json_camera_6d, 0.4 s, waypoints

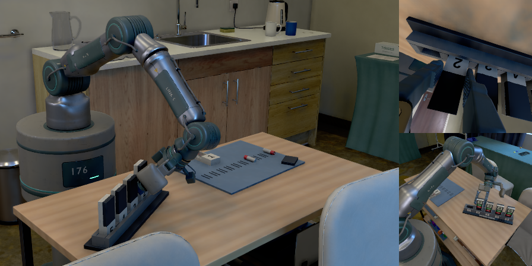R -163 152 1478, -68 58 44, -32 31 -90, 46. Base. Camera 697, 2 -95 -32
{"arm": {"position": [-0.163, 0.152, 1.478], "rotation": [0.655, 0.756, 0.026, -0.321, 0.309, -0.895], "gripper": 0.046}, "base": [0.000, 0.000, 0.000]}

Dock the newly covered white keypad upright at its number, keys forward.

{"arm": {"position": [-0.164, 0.162, 1.481], "rotation": [0.655, 0.755, 0.026, -0.321, 0.309, -0.895], "gripper": 0.043}, "base": [0.000, 0.000, 0.000]}
